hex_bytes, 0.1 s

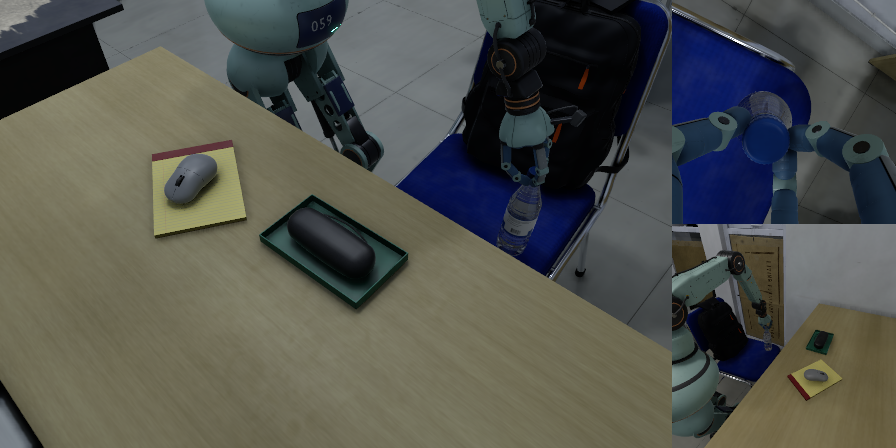R 347 746 813, 24 94 -23, -69 0 -73, 19, tips 0 -35 146, 7 6 144, -8 5 144. Camera 1409, -3 73 69, 100 4 0

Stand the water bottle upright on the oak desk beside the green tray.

82B80078B800800800F78800800800800800800800800800
